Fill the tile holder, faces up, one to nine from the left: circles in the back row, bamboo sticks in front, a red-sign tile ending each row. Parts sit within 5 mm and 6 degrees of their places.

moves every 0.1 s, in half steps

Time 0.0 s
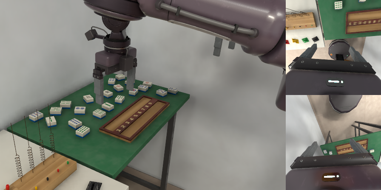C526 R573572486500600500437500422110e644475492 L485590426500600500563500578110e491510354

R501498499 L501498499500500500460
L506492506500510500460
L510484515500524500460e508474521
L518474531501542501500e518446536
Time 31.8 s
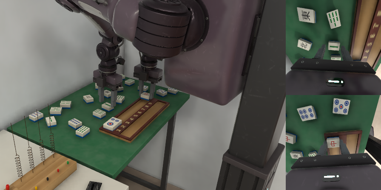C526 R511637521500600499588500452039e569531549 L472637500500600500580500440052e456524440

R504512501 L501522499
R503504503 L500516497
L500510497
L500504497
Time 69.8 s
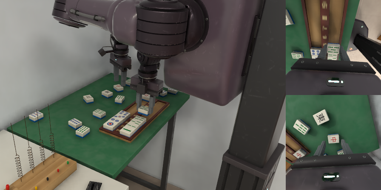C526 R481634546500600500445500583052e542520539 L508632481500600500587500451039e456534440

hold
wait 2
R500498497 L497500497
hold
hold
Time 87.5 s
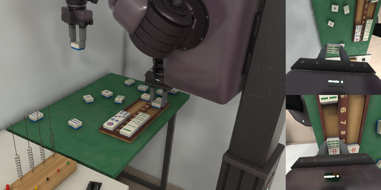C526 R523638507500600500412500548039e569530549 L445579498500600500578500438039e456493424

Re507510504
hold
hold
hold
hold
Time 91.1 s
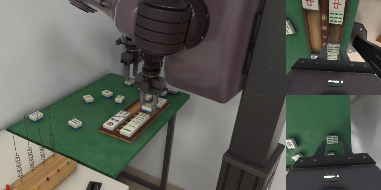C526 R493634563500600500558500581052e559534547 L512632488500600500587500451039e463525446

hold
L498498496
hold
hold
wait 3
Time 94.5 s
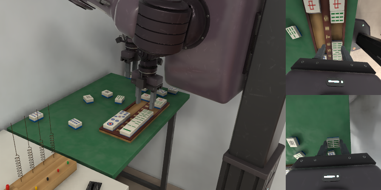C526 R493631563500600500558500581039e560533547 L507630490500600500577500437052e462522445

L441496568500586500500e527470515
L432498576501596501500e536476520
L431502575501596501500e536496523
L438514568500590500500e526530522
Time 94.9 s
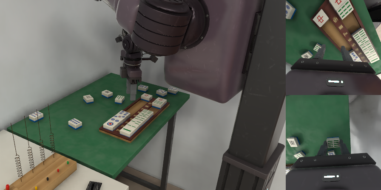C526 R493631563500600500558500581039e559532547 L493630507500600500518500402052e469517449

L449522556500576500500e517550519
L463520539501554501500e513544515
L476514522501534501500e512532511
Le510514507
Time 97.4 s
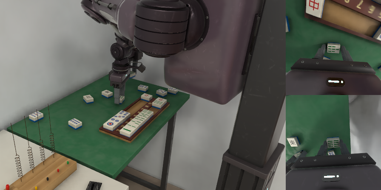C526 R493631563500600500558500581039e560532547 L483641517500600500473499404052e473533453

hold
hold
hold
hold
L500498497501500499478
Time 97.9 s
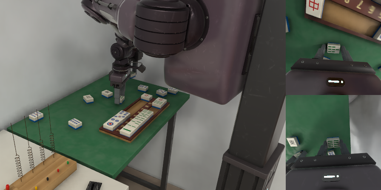C526 R493631563500600500558500581039e560532547 L483641517500600500473500404052e473533453

hold
hold
hold
hold
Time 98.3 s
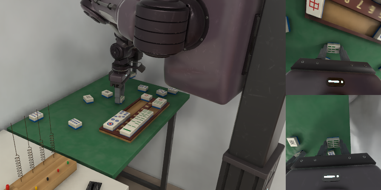C526 R493631563500600500558500581039e560532547 L483641517500600500473500404039e472533452

hold
L501494496
L501472496e494498497
L501448496500502500500e486494492
L511450486499518501500e486488495
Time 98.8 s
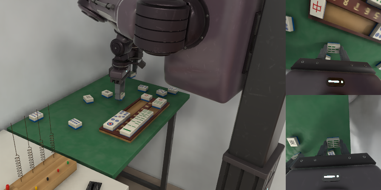C526 R493631563500600500558500581039e560532547 L483635517500600500472500404039e470531451

L525464477499540501500
L542476468500564500500
L551486458500584500500
L560494452500596500500e500472497
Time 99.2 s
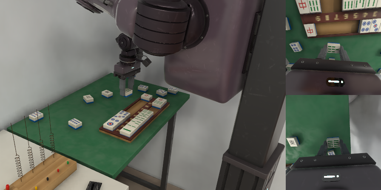C526 R493631563500600500558500581039e560532547 L491630511500600500432500427039e468524449

L565496449500602500500e501482499
L565500449499604499500e504490501
L563504449499604499500e506494503
L558508454500596500500e514494508
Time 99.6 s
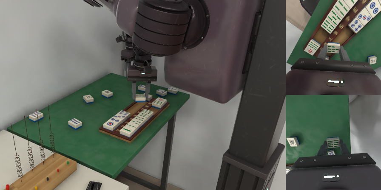C526 R493631563500600500558500581039e560532547 L505630500500600500400500498039e468521449

L553510459500582500500e511506508
L538510470499560499500e506512506
R500498497 L524506478500540497500e499516501
L512502487501522499500
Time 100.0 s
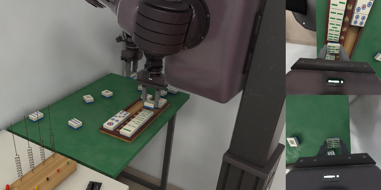C526 R493631563500600500558500581039e559532547 L514632494500600500411500546039e469522450

hold
hold
hold
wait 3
L500498500
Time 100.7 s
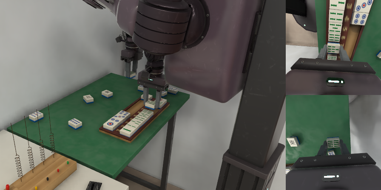C526 R493631563500600500558500581039e559532547 L515632493500600500412500548039e469522450

hold
hold
hold
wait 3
L501506499
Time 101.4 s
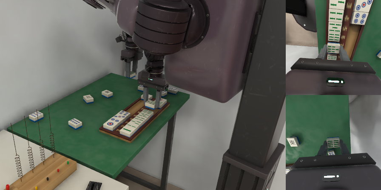C526 R493631563500600500558500581039e559532547 L515632494500600500412500548039e469522450

L503514500
L503522500e500528503
L501530496e494542500
L498524493e496530499
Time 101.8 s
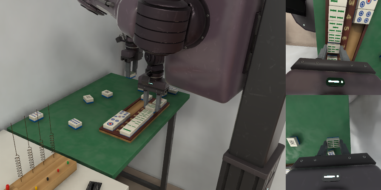C526 R493631563500600500558500581039e559532547 L515637494501600500412500548039e469528451

L496512490e494514497
L497504492
hold
hold
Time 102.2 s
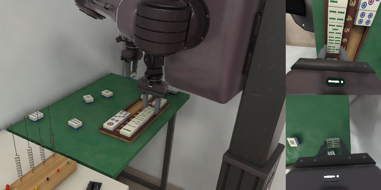C526 R493631563500600500558500581039e560532547 L515639493500600500412500548039e469530450

hold
hold
L500498497
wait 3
L500498497500500500514
L500498497500500500513
hold
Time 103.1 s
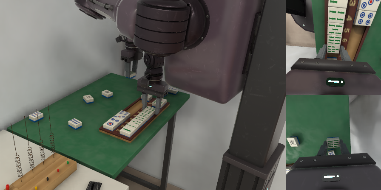C526 R493631563500600500558500581039e560532547 L515639493500600500412500548051e469530450

hold
L500492497
L500474497
L493458493
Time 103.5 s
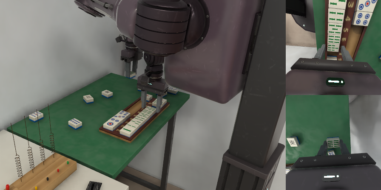C526 R493631563500600500558500581039e560532547 L515636493500600500412500548052e468528450

L473456488500504500500
R504494490500506500500 L446466481500506500500
R511488471500516500500 L417482473500508500500
R519486449501530499500 L397496465500512500500
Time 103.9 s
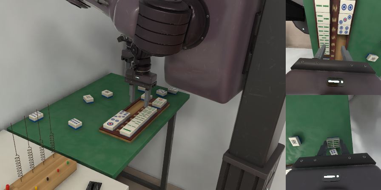C526 R494630561500600500563500578039e562532548 L503629490500600500414500552052e459522443

R528490427500546500500 L386498463500512500500
R538496409500558500500 L385498461500512500500
R540500397500566500500 L395500465500512500500
R542500393499570499500 L412502471499510501500
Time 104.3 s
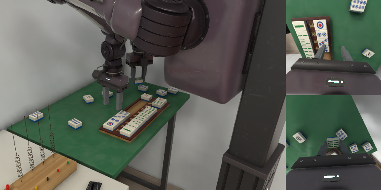C526 R503629539500600500592500539039e570534549 L476629481500600500420500561052e448517428

R543498394499570499500e513506501 L434500479500506500500
R543498394500568500500e504492501 L462500485500504500500
R543498392500570500500e494498500 L484500493
R540502395499568499500e483500500
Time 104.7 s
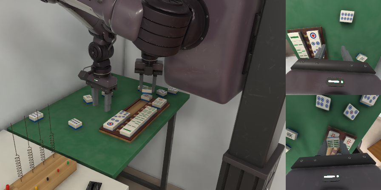C526 R511629518500600500600500494039e573535549 L468630479500600500422500563052e445516423

R538508406499562499500e474504498 L500498497
R530510423500552500500e473510496
R521512443500536500500e476512496
R513508463499522499500e482502499
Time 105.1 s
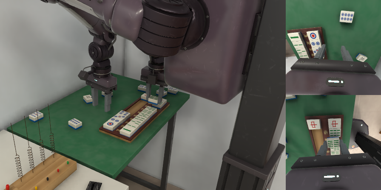C526 R518631501500600500589500455039e567536549 L468630479500600500422500563052e445516423

R507500481500512500500e487494499
R503498494
R501498499500500500500
L501498499
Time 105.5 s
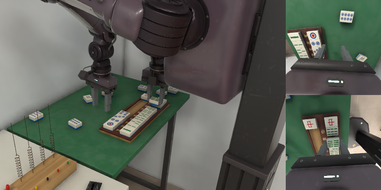C526 R519631499500600500588500452039e566536548 L468630479500600500422500563052e445516423

hold
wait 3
R500500500
hold
hold
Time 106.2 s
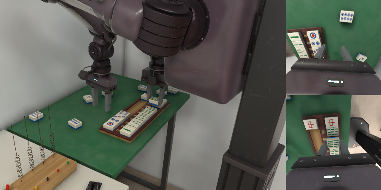C526 R519632500500600500588500452039e566536548 L468630479500600500422500563052e445516423

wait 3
R500498497
R500498494
R500502494
R500506497
R501508499
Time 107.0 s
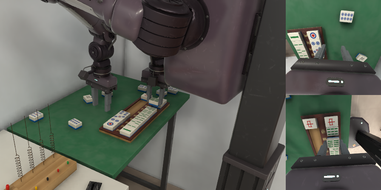C526 R518632499500600500588500452039e565536548 L468630479500600500422500563052e445516423

R503510497
R501510496
R500510497
R500510500
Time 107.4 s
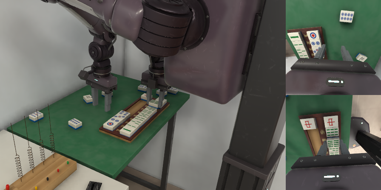C526 R518635499500600500588500452039e565538548 L468630479500600500422500563052e445516423

R501510499
R500510497
R500510497
R500508497
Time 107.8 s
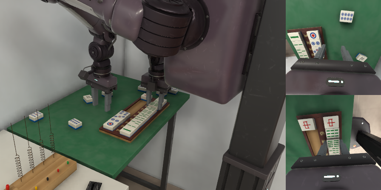C526 R518638499500600500588500452039e565539548 L468630479500600500422500563052e445516423

R501506499
R501504499
hold
hold
hold
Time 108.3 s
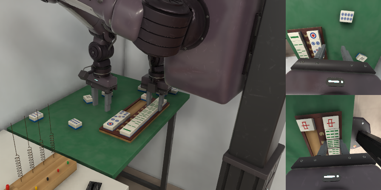C526 R518639499500600500588500452039e565540548 L468630479500600500422500563052e445516423

hold
R500500497500500500514
R500500497500500500513
hold
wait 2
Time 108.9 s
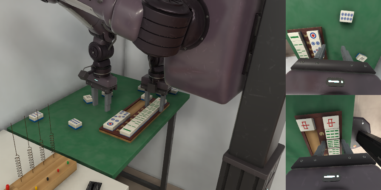C526 R518639499500600500588500452053e565540548 L468630479500600500422500563052e445516423

hold
R501488499
R501468499
R503460500
